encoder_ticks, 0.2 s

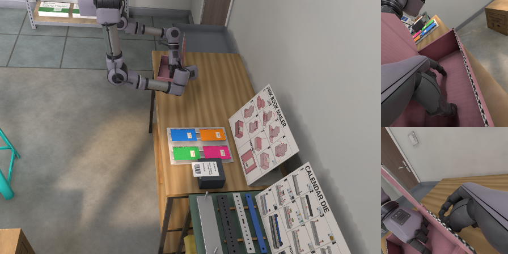R joints -1 7 79 -107 59 160, 443 -68 926, -17 80 -57, 98 21 0, 0, tips 15 42 122, 21 52 123, 5 44 72, -11 40 64, -27 37 58. L joints 3 -4 77 -147 80 87, 383 41 816, -1 1 -100, -5 100 1, 46, tips 15 -7 124, 25 -93 125, 5 -43 74, -11 -40 66, -27 -38 60. Torso joints 579. Base. Camera 60 -1477 2039, 22 64 -73, 97 -17 14
2040,2133,2951,825,2719,3872,0,15,42,122,21,52,123,5,44,72,-11,40,64,-27,37,58,2082,2008,2922,378,2958,3040,46,15,-7,124,25,-93,125,5,-43,74,-11,-40,66,-27,-38,60,579,0,0,2048

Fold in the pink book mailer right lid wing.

2038,2132,2953,825,2719,3873,0,15,35,125,22,58,126,5,44,74,-11,40,66,-27,38,60,2078,2009,2920,358,2951,3038,31,16,-10,124,23,-69,124,5,-43,74,-11,-40,66,-27,-38,60,578,0,0,2048
